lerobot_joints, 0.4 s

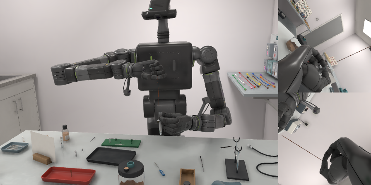R joints 77 58 -78 135 7 -20 -13, 441 -42 327, 94 33 2, -33 94 1, 0, tips 17 39 106, 19 50 108, 6 44 69, -9 41 62, -21 40 55. L joints 14 12 -25 100 103 -34 21, 438 -50 173, -18 -96 23, -98 18 -2, 0, tips 18 -35 106, 19 -54 108, 7 -45 63, -10 -43 56, -22 -42 51. Torso joints 369. Base. Camera 1378 -68 502, -97 -5 -24, -4 100 -4
{"right_j1.pos": 77.3, "right_j2.pos": 58.2, "right_j3.pos": -78.2, "right_j4.pos": 134.7, "right_j5.pos": 7.1, "right_j6.pos": -19.9, "right_j7.pos": -13.0, "right_grip.pos": 0, "right_thumb_x.pos": 17.4, "right_thumb_y.pos": 39.3, "right_thumb_z.pos": 105.8, "right_index_x.pos": 19.3, "right_index_y.pos": 50.3, "right_index_z.pos": 107.8, "right_middle_x.pos": 6.3, "right_middle_y.pos": 43.6, "right_middle_z.pos": 69.1, "right_ring_x.pos": -9.5, "right_ring_y.pos": 40.9, "right_ring_z.pos": 61.5, "right_little_x.pos": -21.1, "right_little_y.pos": 39.9, "right_little_z.pos": 55.3, "left_j1.pos": 14.2, "left_j2.pos": 12.3, "left_j3.pos": -25.2, "left_j4.pos": 99.9, "left_j5.pos": 103.2, "left_j6.pos": -34.5, "left_j7.pos": 20.6, "left_grip.pos": 0, "left_thumb_x.pos": 17.9, "left_thumb_y.pos": -34.9, "left_thumb_z.pos": 106.2, "left_index_x.pos": 19.0, "left_index_y.pos": -54.5, "left_index_z.pos": 107.9, "left_middle_x.pos": 6.6, "left_middle_y.pos": -45.3, "left_middle_z.pos": 62.9, "left_ring_x.pos": -10.0, "left_ring_y.pos": -42.7, "left_ring_z.pos": 55.9, "left_little_x.pos": -22.0, "left_little_y.pos": -41.6, "left_little_z.pos": 50.5, "t1.pos": 368.5, "forward.pos": 0.0, "left.pos": 0.0, "turn_left.pos": 0.0}

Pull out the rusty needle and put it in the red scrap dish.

{"right_j1.pos": 69.6, "right_j2.pos": 66.0, "right_j3.pos": -69.0, "right_j4.pos": 134.7, "right_j5.pos": 8.7, "right_j6.pos": -24.6, "right_j7.pos": -1.4, "right_grip.pos": 0, "right_thumb_x.pos": 17.6, "right_thumb_y.pos": 42.9, "right_thumb_z.pos": 103.7, "right_index_x.pos": 20.1, "right_index_y.pos": 46.2, "right_index_z.pos": 105.3, "right_middle_x.pos": 6.2, "right_middle_y.pos": 43.6, "right_middle_z.pos": 69.0, "right_ring_x.pos": -9.6, "right_ring_y.pos": 41.1, "right_ring_z.pos": 62.3, "right_little_x.pos": -20.6, "right_little_y.pos": 40.0, "right_little_z.pos": 55.8, "left_j1.pos": 14.2, "left_j2.pos": 12.3, "left_j3.pos": -25.2, "left_j4.pos": 99.9, "left_j5.pos": 103.2, "left_j6.pos": -34.5, "left_j7.pos": 20.6, "left_grip.pos": 0, "left_thumb_x.pos": 20.1, "left_thumb_y.pos": -54.9, "left_thumb_z.pos": 95.2, "left_index_x.pos": 23.9, "left_index_y.pos": -33.5, "left_index_z.pos": 89.0, "left_middle_x.pos": 6.6, "left_middle_y.pos": -45.4, "left_middle_z.pos": 63.0, "left_ring_x.pos": -10.5, "left_ring_y.pos": -42.2, "left_ring_z.pos": 56.5, "left_little_x.pos": -21.5, "left_little_y.pos": -41.6, "left_little_z.pos": 50.9, "t1.pos": 368.5, "forward.pos": 0.0, "left.pos": 0.0, "turn_left.pos": 0.0}
